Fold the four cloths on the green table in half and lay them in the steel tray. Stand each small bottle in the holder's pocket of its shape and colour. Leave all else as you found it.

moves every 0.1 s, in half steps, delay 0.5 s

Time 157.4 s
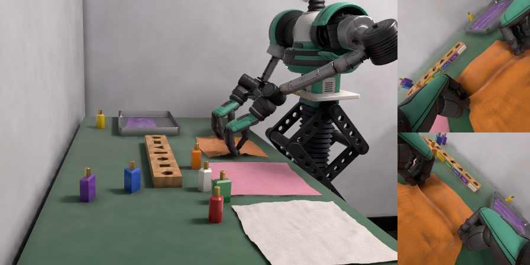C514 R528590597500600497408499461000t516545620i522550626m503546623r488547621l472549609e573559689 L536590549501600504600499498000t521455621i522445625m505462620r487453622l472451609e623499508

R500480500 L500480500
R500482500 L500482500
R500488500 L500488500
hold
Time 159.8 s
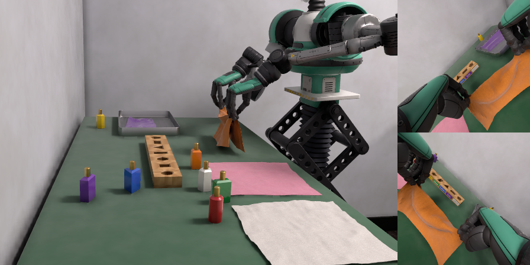C514 R524561600488599494409487462000t516545620i522550626m503546623r488547621l472549609e566555687 L533561552487599501599513497000t521455621i522445625m505462620r487453622l472451609e634493509

R484494532 L484494532
R485498534501500502500 L485498534499500502500
R485500535 L485500534
R485500535 L485498535
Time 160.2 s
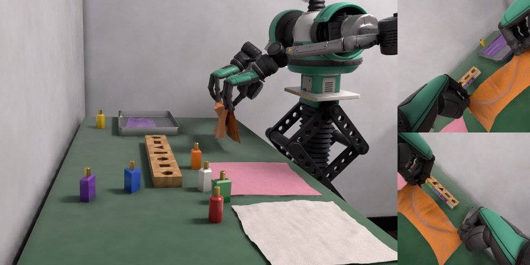C514 R520555604483598493410482461000t516545620i522550626m504546624r488547621l472549609e563554691 L529555556482598500598518497000t521455621i522445625m505462620r487453622l472451609e631494508

R483500534499500502500 L483498536501500502500e457504502
R485500534 L483500536e457500502
R485498535 L485500534499500502500
R485498535501500502500 L485498535
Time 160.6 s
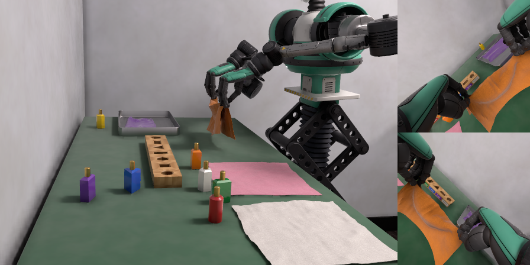C514 R517554611482598493410481461000t519544621i522551626m507547625r488547621l472549609e564554697 L526554563481598500598519497000t521455621i522445625m505462620r487453622l472451609e623495508

R485500534 L485500535501500502500
R485500534 L485498535
R485498534501500502500e504490536 L485498535501500502500
R483498536e505488538 L485498535
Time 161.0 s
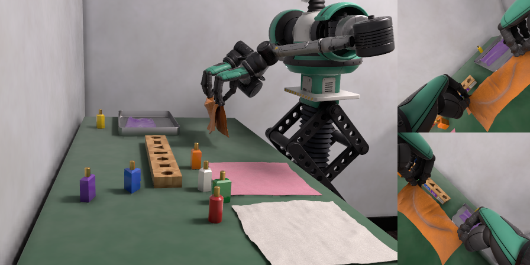C514 R514554618481598493410480461000t519545621i522551626m507547625r488547621l472549609e564553703 L523554570480598500598520497000t521455621i522445625m505462620r487453622l472451609e616496508

R485500535e508490535 L483500536499500502500
R485500534498500501500e509492533 L485500535
R485500534499500502500 L485498534501500502500
R485498534 L485498534
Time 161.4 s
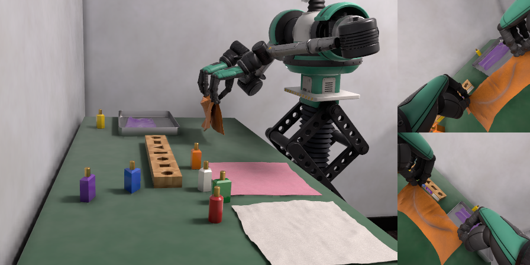C514 R511554625480598493410479461000t519545621i522551626m507547625r488547621l472549609e566552709 L519554577479598500598521497000t521455621i522445625m505462620r487453622l472451609e607497510

R485498535 L485500535501500502500
R485500534501500502500 L485500535499500502500
R483500534 L485498535
R483500536 L485498535501500502500
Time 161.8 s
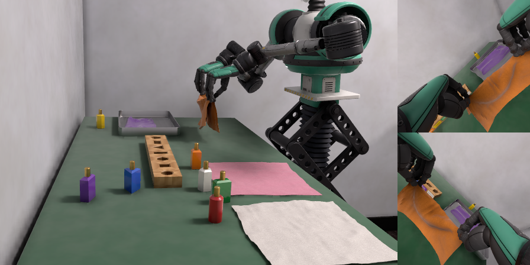C514 R507554633479597492410478461000t519545621i522551626m507547625r488547621l472549609e567550717 L516554585478598499597522497000t521455621i522445625m505462620r487453622l472451609e598499513

R485500535499500502500 L485498534501500504500e465500523
R485498534 L485498534
R485498534 L485498535
R485500535 L485500535
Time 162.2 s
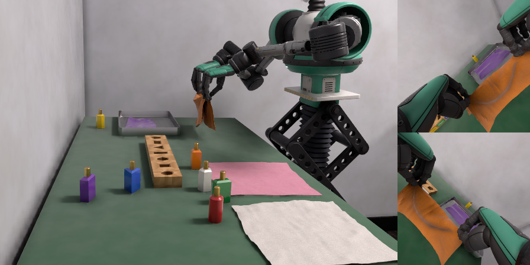C514 R504554640478597492411476461000t519545621i522551626m507547625r488547621l472549609e569548723 L513554592477597499597523497000t521455621i522445625m505462620r487453622l472451609e590501517

R485500535501500502500 L485500535499500502500
R485500534 L485498535
R485500534 L485498534
R485500534 L485498534501500502500
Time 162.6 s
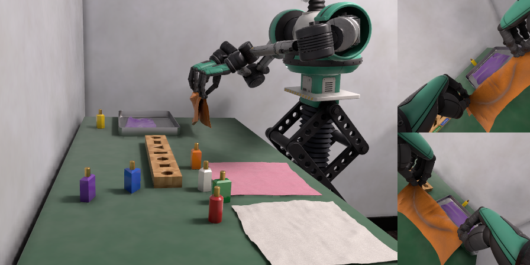C514 R500554647476597492411475461000t519545621i522551626m507547625r488547621l472549609e572545730 L509554600475597499597525497000t521455621i522445625m505462620r487453622l472451609e582501521

R485498534499500502500 L485500535e472500527
R483498536 L485500535501500502500
R485498535 L485498535
R487500533501502502500 L487498533501500502500
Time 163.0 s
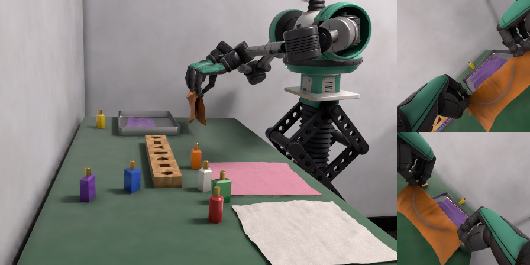C514 R497554655476597492411475461000t519545621i522551626m507547625r488547621l472549609e574542736 L506554607474597498597526497000t521455621i522445625m505462620r487453622l472451609e575503527

R487500527 L489498526
R491500519 L491498519499500502500
R496498509
hold
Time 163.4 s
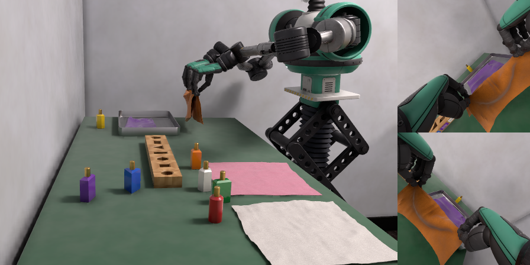C514 R493554662475596491412473462000t519545621i522551626m507547625r488547621l472549609e577538741 L502554615473596498596526497000t521456621i522445625m505462620r487453622l472451609e569503534

L500500500
hold
hold
hold
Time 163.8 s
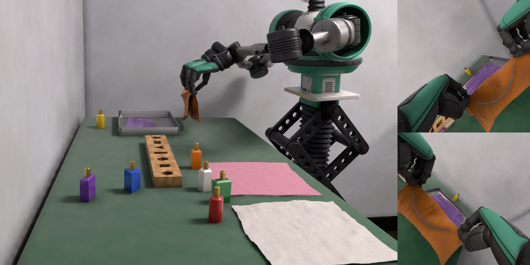C514 R491554668474596492412473462000t519545621i522551626m507547625r488547621l472549609e579535744 L500554620472596498596527497000t521456621i522445625m505462620r487453622l472451609e565505539

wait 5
R494504500 L495502497
R487508498 L489508497
R480512495499500502500 L480512495501500502500
R474516495 L473516493
R471518494 L473518493501500502500e497502505
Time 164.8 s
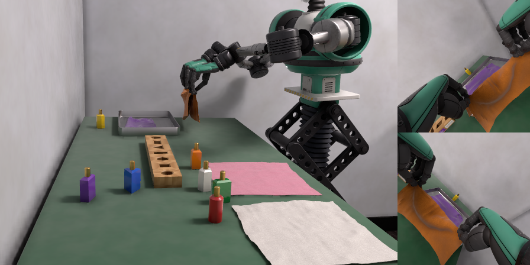C514 R491554668474596492412473462000t519545621i522551626m507547625r488547621l472549609e579535744 L500554620472596498596528497000t521456621i522445625m505462620r487453622l472451609e565505539

R471516494501500502500 L473518493499500502500
R473516493 L471516494
R473516493499500504500 L471516494501500502500
R472518496 L473516493
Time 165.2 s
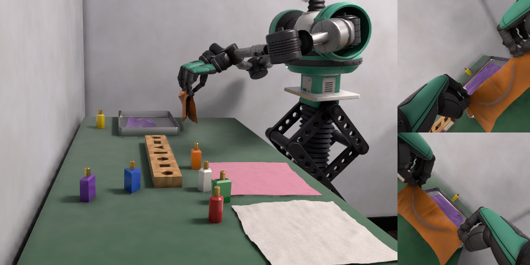C514 R488556667473596491412472462000t519545621i522551626m507547625r488547621l472549609e578536743 L496556619472596498596528497000t521456621i522445625m505462620r487453622l472451609e565505540

R472516496 L473516493499500502500
R471516494499500502500 L471516494499500502500
R471516494 L471516494
R471514494 L471514494501500504500
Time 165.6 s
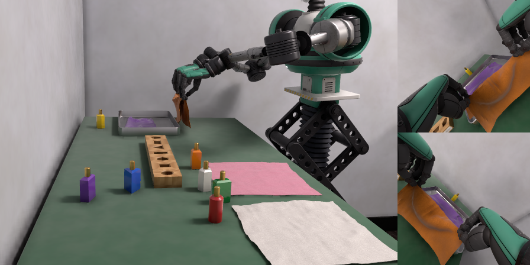C514 R481560666472596492412471462000t519545621i522551626m507547625r488547621l472549609e575539739 L490560618471596498596529497000t521456621i522445625m505462620r487453622l472451609e564506541

R471512494501500504500 L471512492e495500510
R469512494 L469512494499500504500
R469512494499500504500 L469510494
R469512494 L471512494
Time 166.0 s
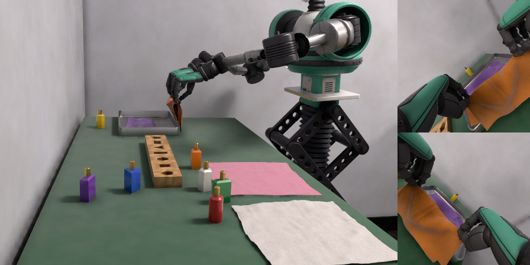C514 R475563664470595491413469462000t519545621i522551626m507547625r488547621l472549609e573541735 L484563616470595497595530497000t521456621i522445625m505462620r487453622l472451609e563508543

R471512494499500502500 L469512494499500502500
R471512494499500502500 L472514496499500504500
R471514494 L472514496
R471514494499500502500 L471514494501500502500
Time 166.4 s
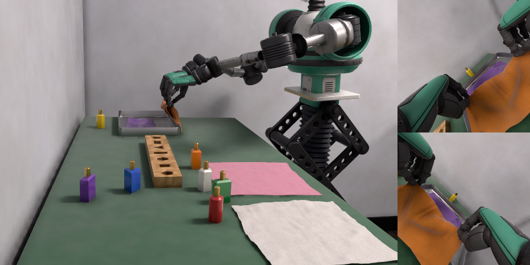C514 R468566663469595491413468462000t519545621i522551626m507547625r488547621l472549609e569542731 L477566615467594497594533497000t521456621i522445625m505462620r487453622l472451609e562509545

R472516496499500504500 L471516494
R472516496 L473516493499500504500
R471516494 L474516495e492504517
R471516494501500502500 L472516496
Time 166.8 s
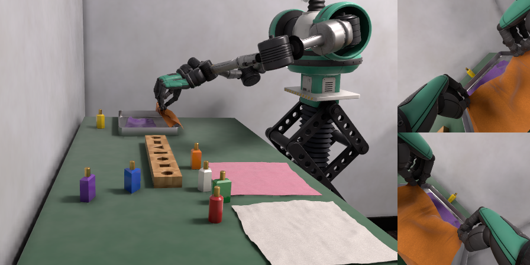C514 R462569662467594490414466462000t519545621i522551626m507547625r488547621l472549609e566543727 L471569614466594497594534497000t521456621i522445625m505462620r487453622l472451609e561511548

R471516494499500504500 L471516494501500502500
R472516496 L472516496
R474518495 L474516495499500502500
R472516496 L474516495
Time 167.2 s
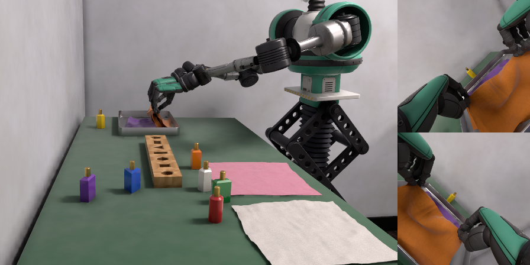C514 R455573661466593490414465462000t519545621i522551626m507547625r488547621l472549609e563544723 L464573612464593497593536496000t521456621i522445625m505462620r487453622l472451609e560513551

R473516493 L471518494
R472516496 L471518494
R472518496 L474518495
R472518496 L474516495
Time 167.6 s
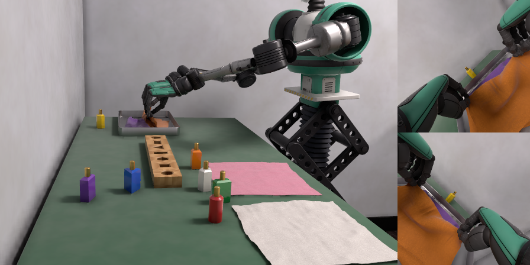C514 R449577660464593490415463462000t519545621i522551626m507547625r488547621l472549609e560544719 L458577611463593497593537496000t521456621i522445625m505462620r487453622l472451609e558514556

R473516493 L474516495
R480514495 L478512496
R487510498 L486510496
R492504500 L493504498
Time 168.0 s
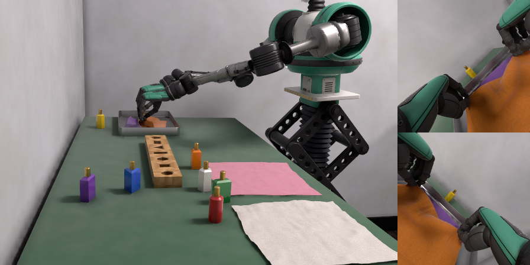C514 R443581658464593489415463463000t519545621i522551626m507547625r488547621l472549609e556543714 L452581610463593496593537496000t521456621i522445625m505462620r487453622l472451609e557516562

hold
hold
R502500499
R502498499
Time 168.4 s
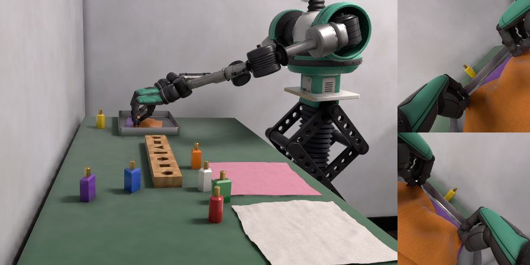C514 R438584657464593489415463462000t519545621i522551626m507547625r488547621l472549609e551541709 L447584609463593496593537496000t521456621i522445625m505462620r487453622l472451609e556518569

R506492500 L504494501
R511486503 L511484501
R518476503 L517474501501500498500e499480469
R520468505501500498500 L522468504e498476465
R524466505 L524466504
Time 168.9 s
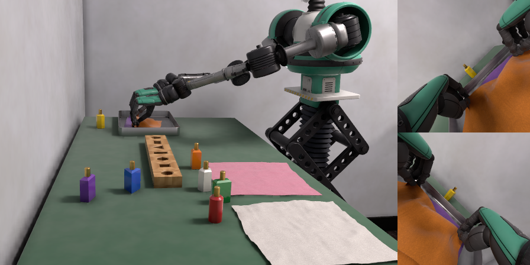C514 R437585657464593489415463463000t519545621i522551626m507547625r488547621l472549609e551541708 L446584609463593496593537496000t521456621i522445625m505462620r487453622l472451609e556518570

R524466505501500498500e508494529 L524468504499500498500
R524466505501500498500 L524466504501500496500
R524466505499500496500 L524466505
R526468505499500496500 L526466503
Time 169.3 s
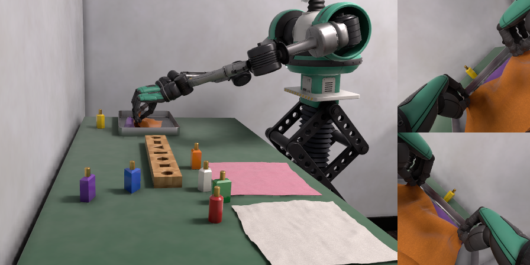C514 R440581658464593490415463462000t519545621i522551626m507547625r488547621l472549609e552542710 L449581609463593497593536497000t521456621i522445625m505462620r487453622l472451609e556517566

R526468505501500496500 L526468505501500498500
R526470505 L526470505501500496500
R528472504501498496500 L528470504
R529472506 L529472506501500496500
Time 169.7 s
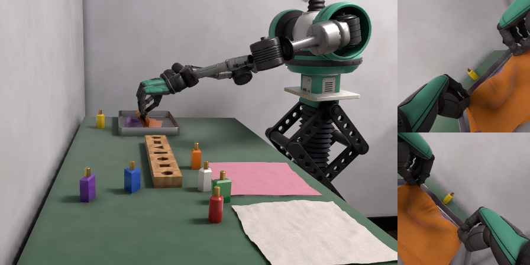C514 R445574659466594490414465462000t519545621i522551626m507547625r488547621l472549609e554541716 L454574610465594497594535497000t521456621i522445625m505462620r487453622l472451609e556512559

R529470506501500496500 L529472506501500496500e503478482
R529470506 L528470504501500496500
R531472506501500496500 L528470504
R531472506 L529472506501500496500
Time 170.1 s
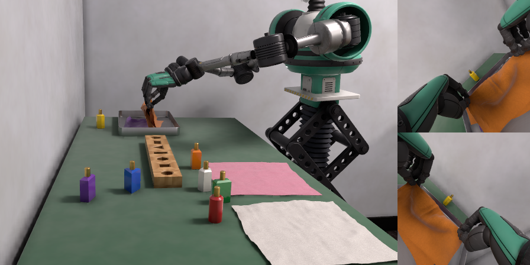C514 R451567660468594491413467462000t519545621i522551626m507547625r488547621l472549609e557540720 L460567611467594497594533497000t521455621i522445625m505462620r487453622l472451609e558509554

R528472504501500496500 L529472506
R531476506 L531476506501500496500
R533480507501500496500 L533482505
R535486507 L536486508
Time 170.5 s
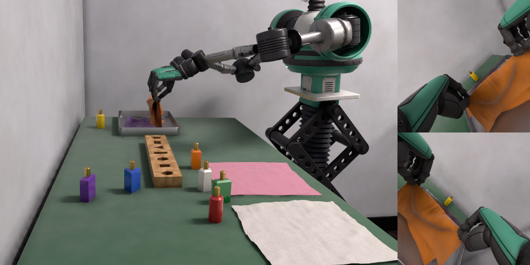C514 R457561661471595491413469462000t519545621i522551626m507547625r488547621l472549609e559539725 L466561612469595498595530497000t521455621i522445625m505462620r487453622l472451609e559505549

R537492506 L538490508501500498500e505490488
R540496507501500498500 L540494507501500496500
R540496509501500496500 L540498507
R540496507 L540498507
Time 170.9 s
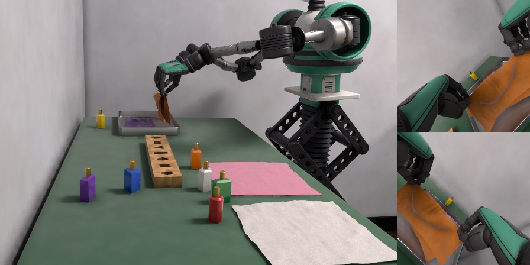C514 R464556663473596491412472462000t519545621i522551626m507547625r488547621l472549609e561538729 L473555614472596498596528497000t521455621i522445625m505462620r487453622l472451609e560503546

R540498507 L540498507501500498500
R540500507501500498500 L541500507
R541502507 L541502507499500498500
R540502507 L540504509499500498500e503496495
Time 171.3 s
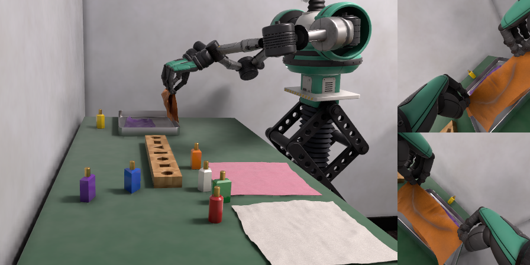C514 R472554664475596492411474462000t519545621i522551626m507547625r488547621l472549609e565537734 L481554615474596499596526497000t521455621i522445625m505462620r487453622l472451609e561501543

R540504509 L540506509
R540506507 L540506507
R540508507 L537508506
R531506506 L531506506
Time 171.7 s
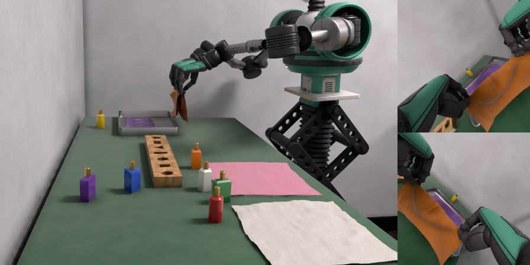C514 R481554666476597492411475462000t519545621i522551626m507547625r488547621l472549609e569535739 L490554617475597499597525497000t521455621i522445625m505462620r487453622l472451609e563502540

R522504504 L522504504
R511502503 L511502503
hold
R500500500499500498500
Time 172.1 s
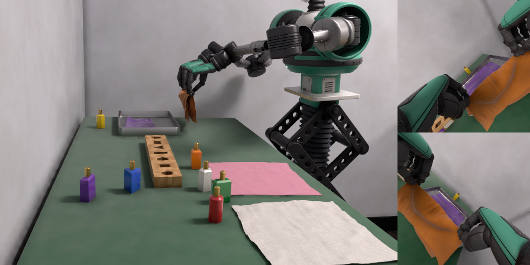C514 R489555667476597492411475462000t519545621i522551626m507547625r488547621l472549609e575533744 L498555619475597499597525497000t521455621i522445625m505462620r487453622l472451609e564502539

hold
hold
hold
hold
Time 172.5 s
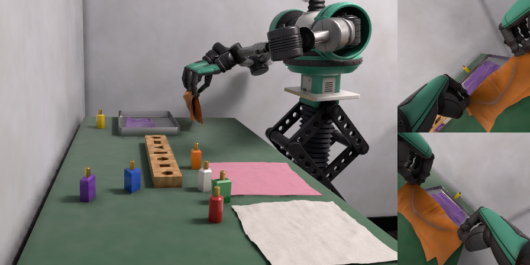C514 R493556668476597492411475462000t519545621i522551626m507547625r488547621l472549609e579532747 L502556619475597499597525497000t521455621i522445625m505462620r487453622l472451609e565503538

hold
hold
hold
hold
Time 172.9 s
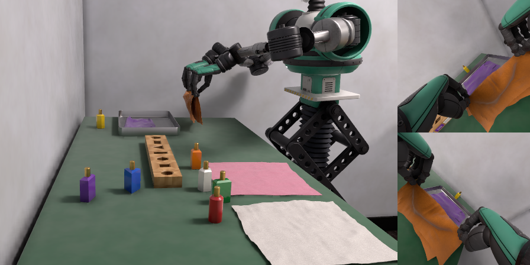C514 R493556668477597492411476462000t519545621i522551626m507547625r488547621l472549609e579532747 L502556619476597499597524497000t521455621i522445625m505462620r487453622l472451609e565503538

hold
R498506499 L500506500
R495514497501498502500 L498514499
R493522496499498504500 L493524498499498502500
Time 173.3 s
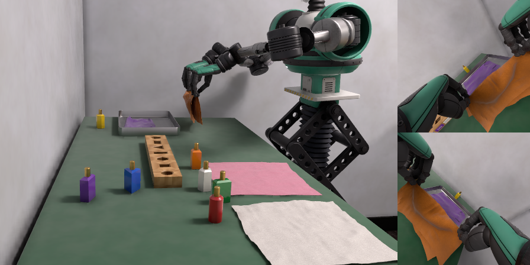C514 R493556668477597492411476462000t519545621i522551626m507547625r488547621l472549609e579532747 L502556619476597499597524497000t521455621i522445625m505462620r487453622l472451609e565503538

R488528495 L491528496499496504500
R486530496499498502500 L491528496e498510507
R486528494499496502500 L491528496501498502500e498508507
R484524494499498504500 L486524496499498504500e498510507
R479520493499498504500 L484520496499498504500
R475516493 L480516495499498504500
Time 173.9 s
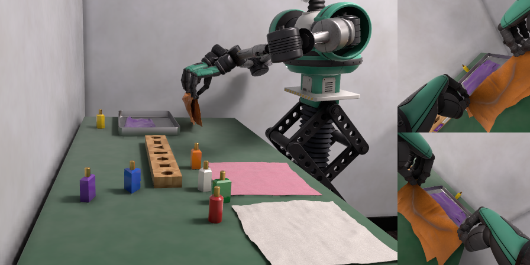C514 R492558668476597492411474461000t519545621i522551626m507547625r488547621l472549609e579533746 L502559619475597498597525498000t521455621i522445625m505462620r487453622l472451609e565505539

R469510494499496502500 L476512496499496502500
R469508494499496504500 L474510495499496502500
R467508495 L474508495
R467508495499498504500 L474508495501498504500
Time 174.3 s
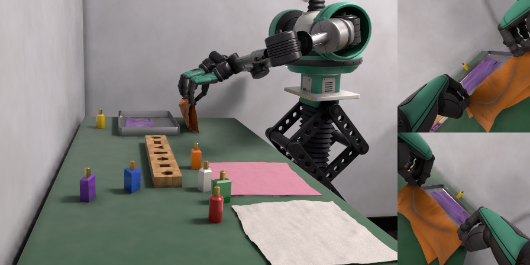C514 R489565667474596491413472460000t519545621i522551626m507547625r488547621l472549609e580536744 L499565618473596498596527499000t521455621i522445625m505462620r487453622l472451609e565507540

R469508492499496504500 L474506495499496504500
R469508494499496504500 L473506493499496504500e493500512
R469508494 L472508496e493498512
R469508494499498502500 L472508496499498504500
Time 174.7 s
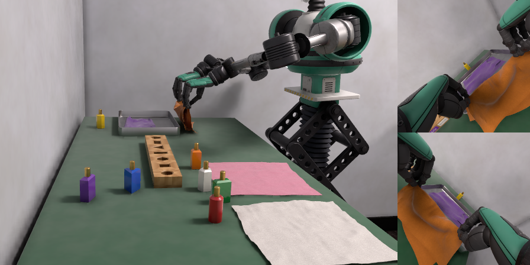C514 R483568665472595490414470458000t519545621i522551626m507547625r488547621l472549609e577538741 L494568617471596496596529501000t521455621i522445625m505462620r487453622l472451609e564509542

R469510492499498502500 L474510495
R469508492 L471510494
R467508495499498502500 L471510494501498502500
R469510494 L471510494
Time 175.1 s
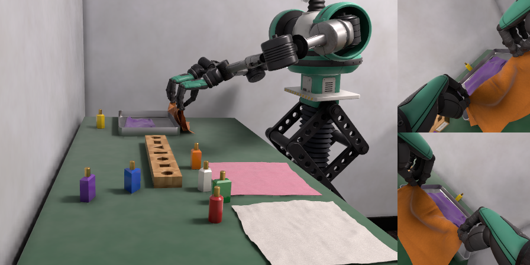C514 R476570664470595489416468456000t519545621i522551626m507547625r488547621l472549609e573540737 L488570616469595495595532503000t521455621i522445625m505462620r487453622l472451609e563510544

R469510494501498504500 L472510496499498502500
R469510494 L472508496499498502500
R469510494499500502500 L472508496499498504500
R469510494499500502500 L471510494e492500515
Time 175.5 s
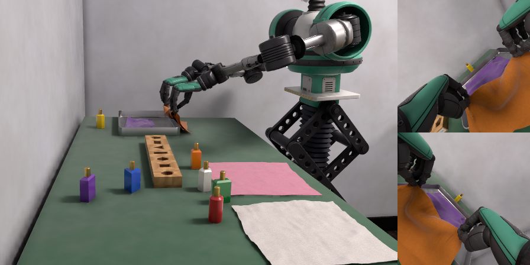C514 R469572662469594488417467455000t519545621i522551626m507547625r488547621l472549609e569541733 L482572615467594494594533504000t521455621i522445625m505462620r487453622l472451609e562511547

R469512494 L471512494
R469512494501500502500 L471512492
R469512494499500502500 L469512494
R471514494 L470514496499500502500
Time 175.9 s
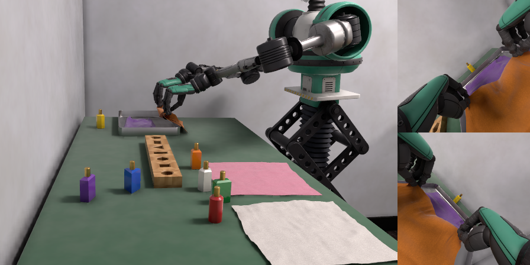C514 R462574661468594487418465454000t519545621i522551626m507547625r488547621l472549609e565541729 L475574614466594494594534505000t521455621i522445625m505462620r487453622l472451609e560512550

R471514494 L471514494
R471514494501500502500 L472514496
R469512494 L471514494501500502500
R470512496 L471514494
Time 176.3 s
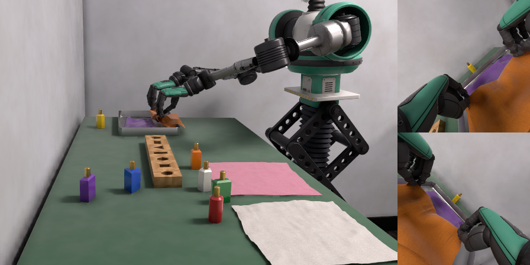C514 R455577660467593487419464454000t519545621i522551626m507547625r488547621l472549609e561541724 L469577612465593493593536506000t521455621i522445625m505462620r487453622l472451609e559513553

R469512494 L471512492
R469512494 L469512494
R471512494 L472512496
R476510496 L476508496
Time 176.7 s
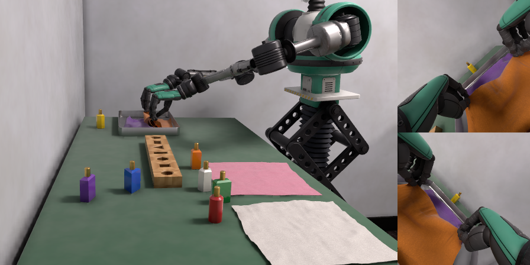C514 R448580658466593486419463454000t519545621i522551626m507547625r488547621l472549609e557541720 L462580611464593493593537506000t521455621i522445625m505462620r487453622l472451609e558515558

R482506497 L482506497e493496521
R491502498 Le495496512
hold
hold
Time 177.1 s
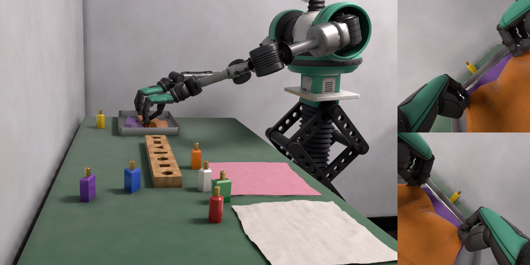C514 R442583657465593486419463454000t519545621i522551626m507547625r488547621l472549609e552539714 L455583610463593493593537506000t521455621i522445625m505462620r487453622l472451609e557517563

hold
Rt501525486i496477488 Lt499475486i497521490l500499500
Rt500517492i497485492m497497496r499505501l499505501 Lt498484492i498514494m499494502r500495501l499495501
Rt497497500i499502498m498508499r500511501l499513501 Lt495503500i499499498m499481504r500489500l499487501
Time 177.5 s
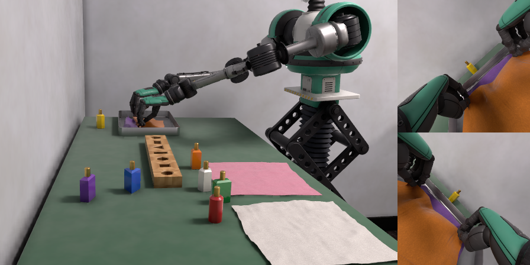C514 R438585656466593486419463454000t519545621i522551626m507547625r488547621l472549609e549538710 L451585609463593493593537506000t521455621i522445625m505462620r487453622l472451609e556517567

Rt497482504i498515500m498516501r499523502l500520501 Lt494517503i499489500m499471506r499482500l500482500
Rt497478505m499515501r500517501l501513500 Lt494520503i499488499m500477503r500487500
Rt497480504i499512501m499516501r500510499l501506499 Lt497517503i499489501m500486501r501491500l501493499
Rt499493501i499505500m499508500l501503499 Lt499506501i500496500m500496500r501495500l501496500
Rt500499500m500503501
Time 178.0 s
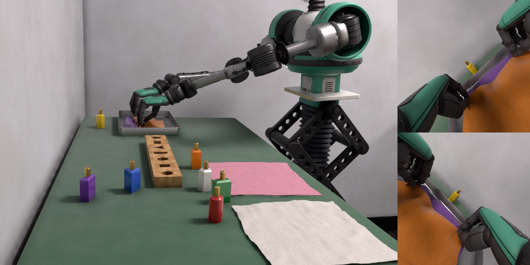C514 R438585656465593486419463454000t518546620i525550625m505548624r487549622l471551610e549538710 L452585609463593493593537506000t521456621i522444626m505460621r487451622l471448610e556517567

Rm500499500 Lt501499500i500501500
Rt500501500m500499500l500501500
Rt500501500
hold
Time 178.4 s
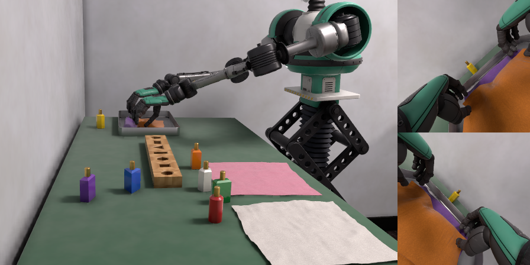C514 R438584656465593486419463454023t515527625i522565626m504564625r487568623l472567610e549538710 L452585609463593493593537506025t515473624i521433625m504433625r487435622l472433609e556517567

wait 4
R500498500 L500498500
R500488500 L500488500
R502478499 L500476500
R507468502 L504468501
R513464502 L509464504499502498500
R520466505502502493500 L516466506500506494500
